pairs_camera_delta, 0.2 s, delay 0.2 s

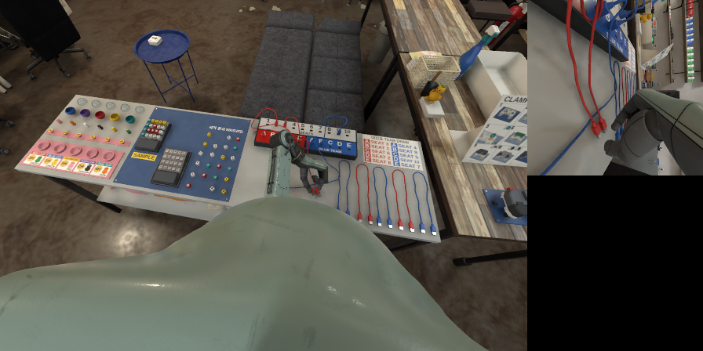R 214 51 890, 16 92 36, 95 -25 19, 11, tips 19 35 148, 21 78 150, 8 52 89, -13 48 80. Base. Camera 861, 0 -47 -88

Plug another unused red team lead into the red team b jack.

position x=-2 y=+7 z=+19 rotation rx=-6.4 ry=+1.6 rz=+1.4 grip=+1 thumb thumb_x=+0 thumb_y=+0 thumb_z=+0 index index_x=+0 index_y=+0 index_z=+0 middle middle_x=+0 middle_y=+0 middle_z=+0 ring ring_x=+0 ring_y=+0 ring_z=+0 | base forward=+0 left=+0 turn_left=+0.0
